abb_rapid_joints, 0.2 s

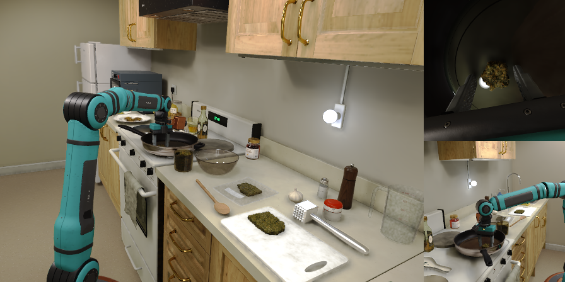R joints -26 6 94 0 80 127, 658 288 947, 0 0 -100, 98 -19 0, 61. Camera -278 -956 1442, 70 65 -28, 69 -72 6
MoveAbsJ [-25.7,6.5,93.6,0.1,79.7,126.8], vmax, fine, tool0;
g_MoveTo 61.0;

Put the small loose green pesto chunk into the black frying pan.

MoveAbsJ [-25.6,6.4,93.7,0.2,79.7,126.7], vmax, fine, tool0;
g_MoveTo 60.9;
